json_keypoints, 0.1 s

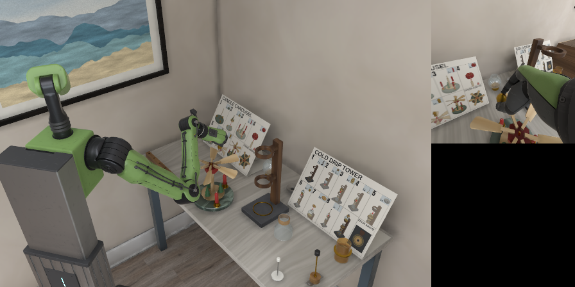R 558 -403 1032, 53 6 -85, 12 -99 0, 10, tips 15 30 124, 16 65 125, 7 45 63, -10 42 56. Base. Camera -922 -849 2052, 79 25 -55, 27 -96 -4
{"arm": {"points": [494.2, -409.7, 1134.1, 555.8, -387.6, 1032.4, 559.3, -417.6, 1032.5], "thumb": [15.0, 29.6, 124.4], "index": [15.5, 64.7, 125.4], "middle": [6.5, 45.0, 63.1], "ring": [-9.9, 42.3, 56.0]}, "base": [0.0, 0.0, 0.000]}

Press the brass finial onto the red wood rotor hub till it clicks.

{"arm": {"points": [494.5, -408.8, 1133.9, 556.7, -391.8, 1032.2, 559.0, -411.6, 1032.3], "thumb": [16.9, 48.3, 118.5], "index": [17.9, 48.3, 119.9], "middle": [6.5, 45.1, 63.1], "ring": [-9.8, 42.3, 55.9]}, "base": [0.0, 0.0, -0.043]}
